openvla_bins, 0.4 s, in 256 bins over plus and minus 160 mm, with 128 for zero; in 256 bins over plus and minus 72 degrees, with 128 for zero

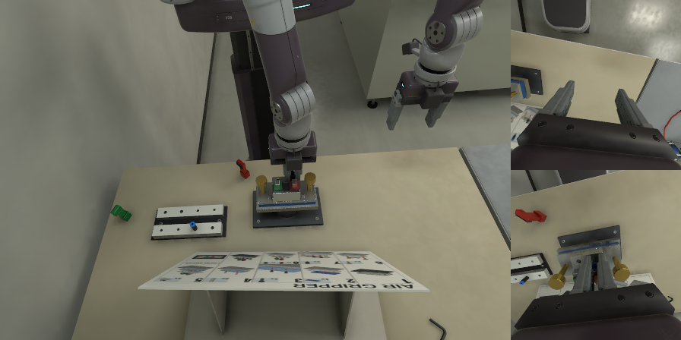R 87 10 707, 10 58 81, 99 -6 -8, 13. L 354 -112 685, 10 58 81, 99 -6 -8, 76. Base. Camera 719, -10 -58 -81

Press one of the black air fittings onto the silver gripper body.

128 128 129 128 128 128 75 128 128 128 128 128 128 206 128 128 128
